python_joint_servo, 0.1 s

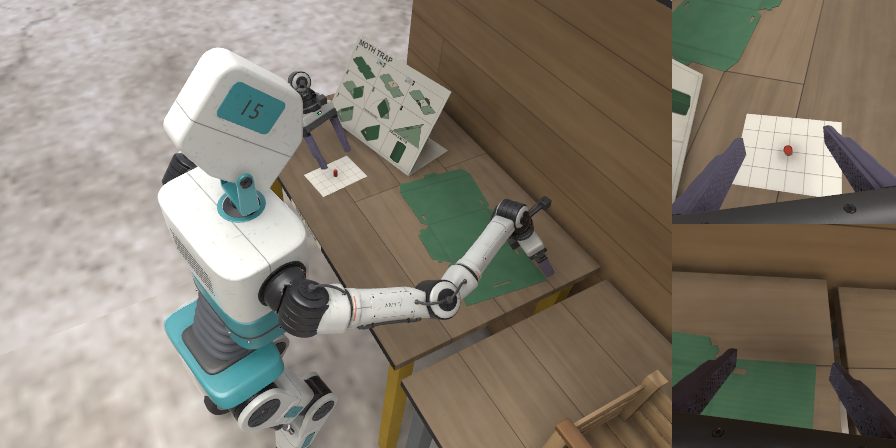R joints 67 24 -44 47 -146 73 32, 744 -356 61, 49 -17 -85, -33 -94 0, 118. L joints 51 44 -27 73 -95 98 -66, 549 287 83, 8 -55 -83, -99 -15 0, 100. Torso joints 317. Base. Camera -267 -747 1284, 40 51 -76, 78 -63 -1
right.servo_j([1.177, 0.418, -0.768, 0.827, -2.553, 1.274, 0.551])
right.gripper.move(0.118)
left.servo_j([0.888, 0.761, -0.476, 1.271, -1.663, 1.707, -1.157])
left.gripper.move(0.100)
torso.move(0.317)
base.move(0.000, 0.000, 0.000)

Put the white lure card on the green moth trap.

right.servo_j([1.176, 0.418, -0.767, 0.828, -2.553, 1.272, 0.552])
left.servo_j([0.866, 0.758, -0.480, 1.262, -1.668, 1.684, -1.176])
